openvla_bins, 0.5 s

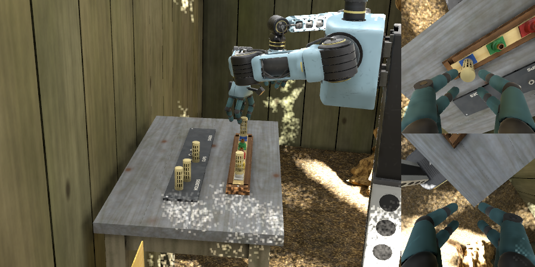R 284 -195 2134, -1 94 35, -66 -27 70, 34, tips 18 -25 131, 19 25 131, -19 25 131, -19 -26 131. L 139 -58 1977, -2 93 36, -61 27 -74, 34, tips 18 25 131, 19 -25 131, -19 -25 131, -19 24 131. Base. Camera 734, 1 -94 -35

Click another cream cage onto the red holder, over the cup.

128 128 128 128 128 128 80 128 128 128 128 128 128 128 128 128 128 128 128 98 85 79 128 131 129 83 128 128 128 128 127 128 128 128 128 128 128 128 128 128 128
